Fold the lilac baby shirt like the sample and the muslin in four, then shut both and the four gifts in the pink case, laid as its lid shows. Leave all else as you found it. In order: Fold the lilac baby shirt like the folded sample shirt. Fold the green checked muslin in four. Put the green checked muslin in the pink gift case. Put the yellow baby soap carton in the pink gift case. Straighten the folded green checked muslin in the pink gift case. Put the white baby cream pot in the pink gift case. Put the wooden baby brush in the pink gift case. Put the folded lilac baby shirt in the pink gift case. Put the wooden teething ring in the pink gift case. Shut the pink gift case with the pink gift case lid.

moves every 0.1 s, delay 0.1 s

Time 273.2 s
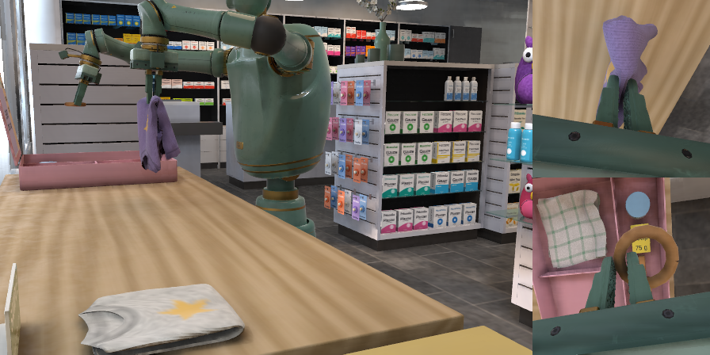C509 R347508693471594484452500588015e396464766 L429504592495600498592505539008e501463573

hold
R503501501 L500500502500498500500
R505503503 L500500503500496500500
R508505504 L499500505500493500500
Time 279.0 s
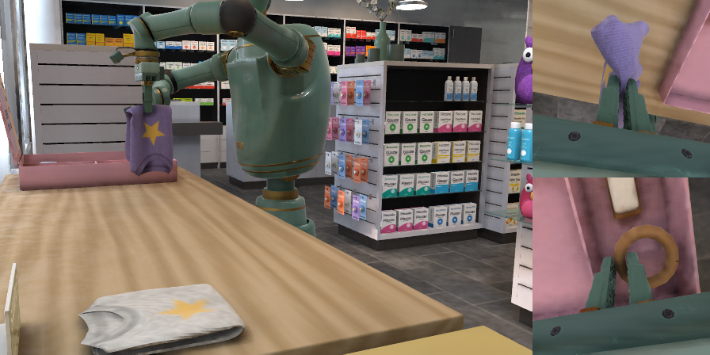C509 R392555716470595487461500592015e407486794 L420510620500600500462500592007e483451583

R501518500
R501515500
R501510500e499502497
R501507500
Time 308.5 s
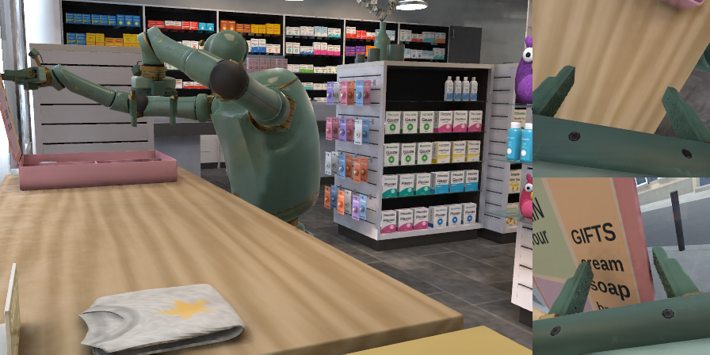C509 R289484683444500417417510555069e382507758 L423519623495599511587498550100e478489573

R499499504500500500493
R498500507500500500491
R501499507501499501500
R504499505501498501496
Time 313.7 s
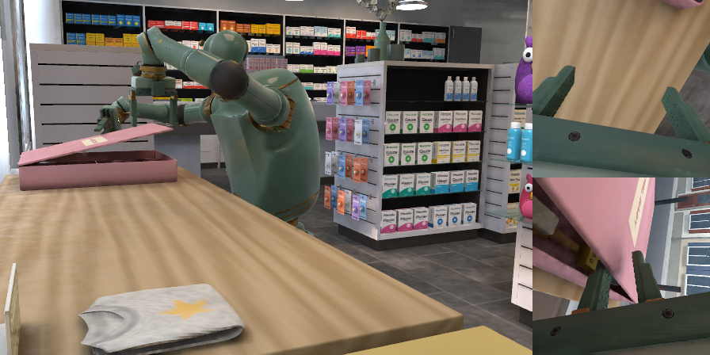C509 R356535716482540410496409460026e417518818 L423519623495599511587498550100e478489573

R502507501502498504500
R502503501
hold
R501499500500500500500
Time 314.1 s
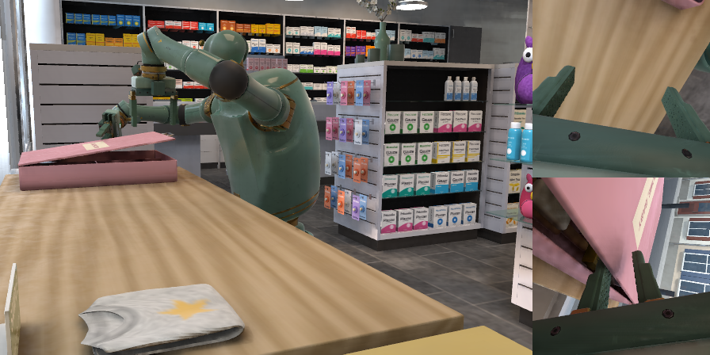C509 R357538717482542411503410457026e418518818 L423519623495599511587498550100e478489573

hold
R501499500500500501503
R501500499503498503500
R502501498507496506504
R502502498509495507500
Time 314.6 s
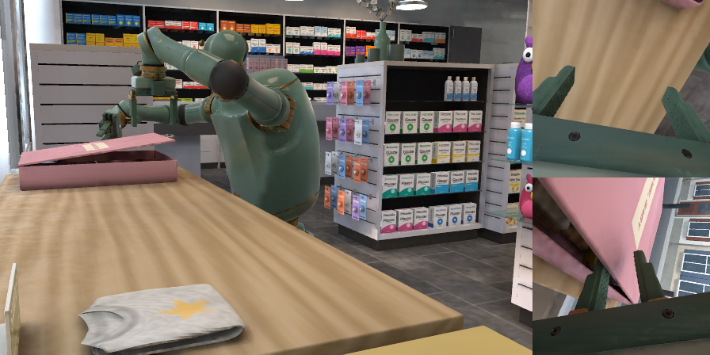C509 R358539717482543412506411455029e417519818 L423519623495599511587498550100e478489573

R502502497510495507500
R501503498510495507500
R501504499508496506500
R501505500506497504500
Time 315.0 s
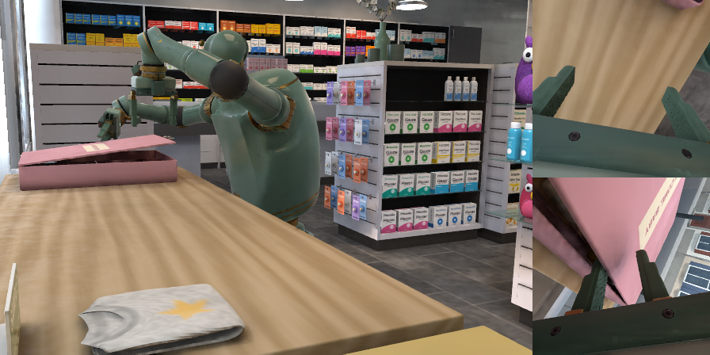C509 R358540716483554417518419444034e415520816 L423519623495599511587498550100e478489573

R500504500504497503500
R500504501502498502500
R500504502501498502500
R500503502
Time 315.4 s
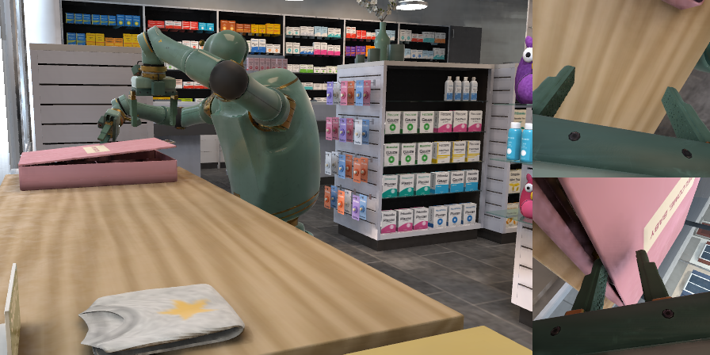C509 R358542716484558420525424440034e414522815 L423519623495599511587498550100e478489573

R499502503
R499502503
R499503503
R499503504
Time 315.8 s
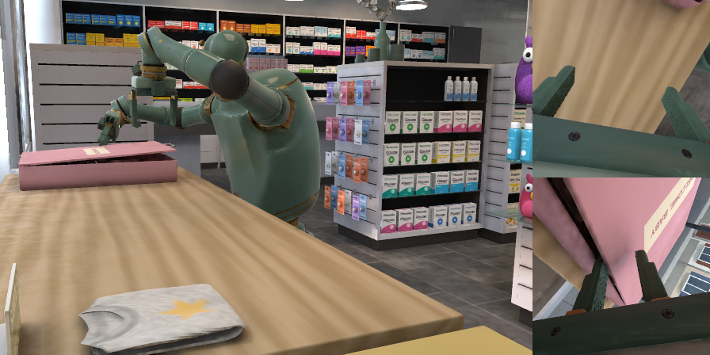C509 R358543717484558420526424440033e414522815 L424519623495599511587498550100e478489573

R499504504
R498505505
R498505506
R497505507
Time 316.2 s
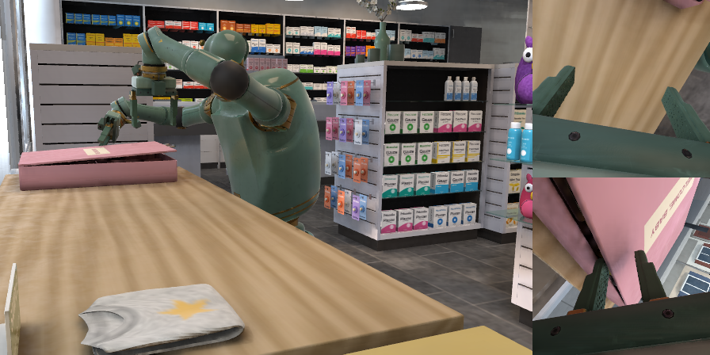C509 R358543717484557419526423441030e414521815 L424519622495599512587498550100e478489573

R497505508
R495504511
R494504513
R498498507
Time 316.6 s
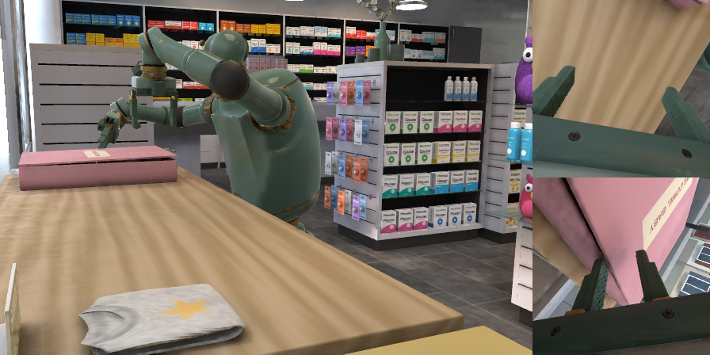C509 R356545720484558420525424440033e415520817 L423519623496599511587498550100e478489573

hold
hold
hold
hold
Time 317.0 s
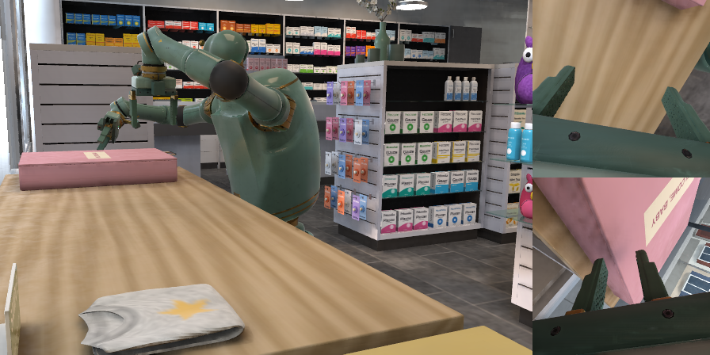C509 R356544721484558420526424440033e415520817 L423519623495599511587498550100e478489573

hold
R501497504500500500503
R502494508500500500508
R503490513
R505486517500500500513
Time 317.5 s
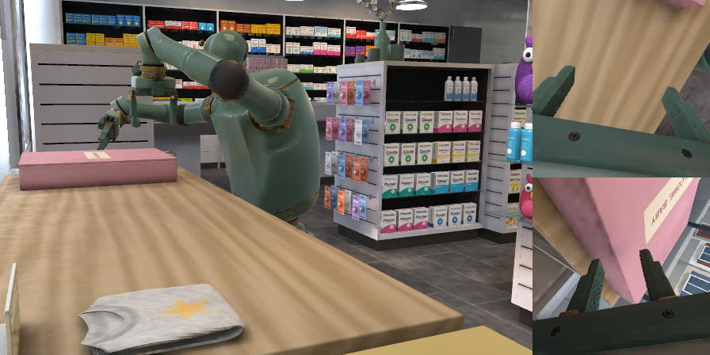C509 R356542724484558420525424440041e417517818 L423519623495599511587498550100e478489573

R505481521
R505478523500500500518
R504476524
R504475524500500500519
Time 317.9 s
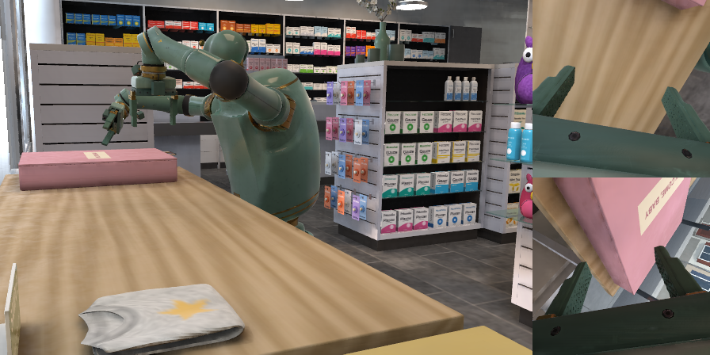C509 R358534734484558420525424440072e424505823 L423519623495599511587498550100e478489573

R504475524
R504475523500499500512
R504478521e513488504
R503482517500500500506e509496503
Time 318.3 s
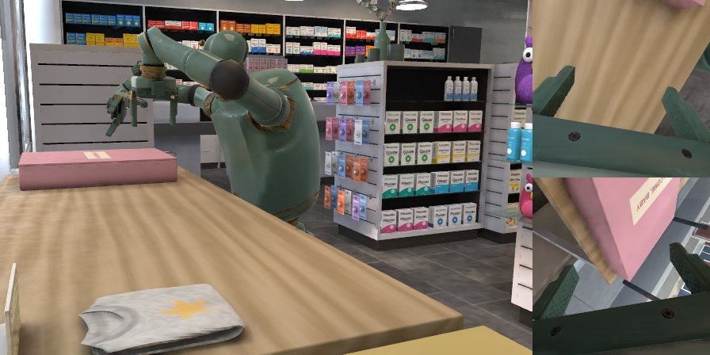C509 R359525742484558420526424440104e429498824 L423519623495599511587498550100e478489573

R502486513e505500502
R502490509e504502502
R501494505
hold
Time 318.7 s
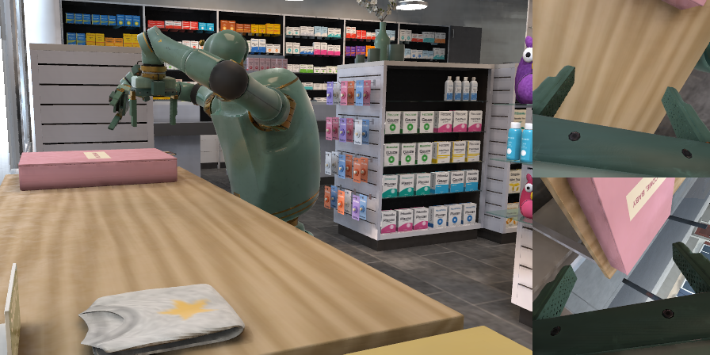C509 R360519747484558420525424440110e432497825 L424519623495599511587498550100e478489573

hold
hold
R501500500
hold
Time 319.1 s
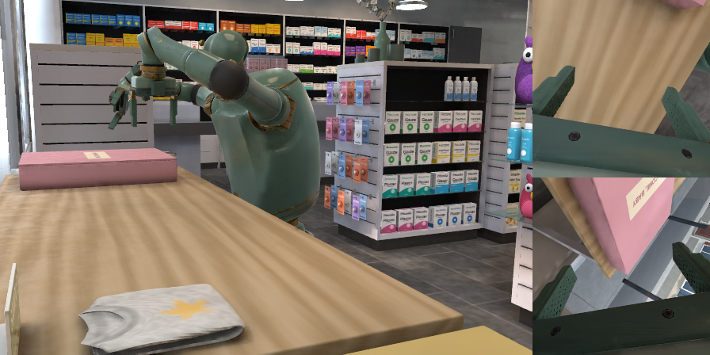C509 R360519747484558420525424440110e432497825 L423519623495599511587498550100e478489573

hold
hold
hold
hold
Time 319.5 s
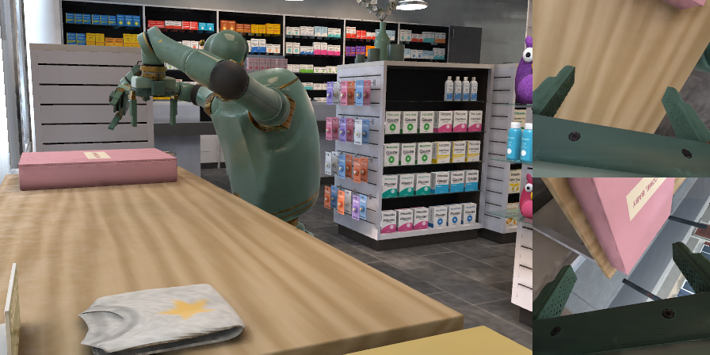C509 R360519747484558420525424440110e432497825 L423519623495599511587498550100e478489573

hold
